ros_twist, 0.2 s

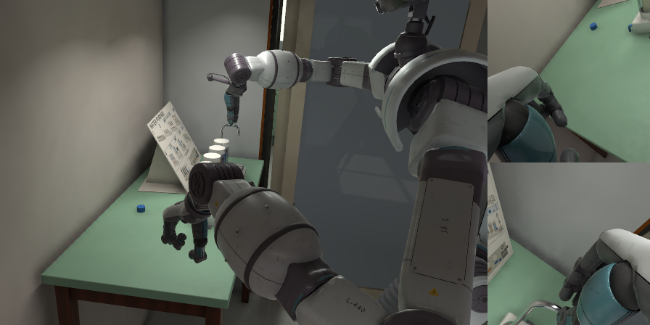R 624 -545 258, 1 -5 -100, 13 -99 5, 10, tips 21 43 153, 30 73 155, 6 73 154. L 562 251 134, 0 0 -100, -85 53 0, 18, tips 24 -31 133, 25 -86 136, 9 -54 93. Base. Camera 315 1028 663, 15 -93 -34, -98 -18 6

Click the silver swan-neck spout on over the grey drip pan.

right_twist: {linear: {x: 0.000, y: -0.001, z: -0.006}, angular: {x: 0.00, y: 0.00, z: 0.00}}
right_gripper: {position: 0.005}
right_thumb: {thumb_x: -0.001, thumb_y: 0.021, thumb_z: 0.000}
right_index: {index_x: 0.000, index_y: -0.025, index_z: 0.000}
right_middle: {middle_x: 0.000, middle_y: -0.012, middle_z: 0.006}
left_twist: {linear: {x: 0.000, y: 0.000, z: 0.000}, angular: {x: 0.00, y: 0.00, z: 0.00}}
left_gripper: {position: 0.018}
left_thumb: {thumb_x: 0.000, thumb_y: 0.000, thumb_z: 0.000}
left_index: {index_x: 0.000, index_y: 0.000, index_z: 0.000}
left_middle: {middle_x: 0.000, middle_y: 0.000, middle_z: 0.000}
cmd_vel: {linear: {x: 0.000, y: 0.000}, angular: {z: 0.00}}
